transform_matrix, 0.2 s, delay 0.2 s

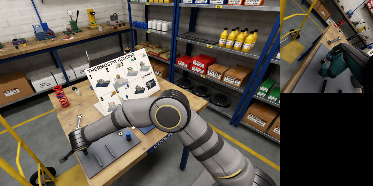R 568 249 8, 1 0 -100, 99 -11 1, 12, tips 14 22 90, 14 57 91, 5 36 62. Base. Camera 96 263 583, 65 -48 -59, -63 -78 -6
matrix: 0.111 0.994 0.005 0.568 0.994 -0.111 0.000 0.249 0.000 0.005 -1.000 0.008; gripper: 0.012; thumb: 0.014 0.022 0.090; index: 0.014 0.057 0.091; middle: 0.005 0.036 0.062
base: 0.000 0.000 0.000

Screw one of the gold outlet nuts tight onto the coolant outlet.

matrix: 0.111 0.994 0.007 0.568 0.994 -0.111 0.000 0.249 0.001 0.007 -1.000 -0.002
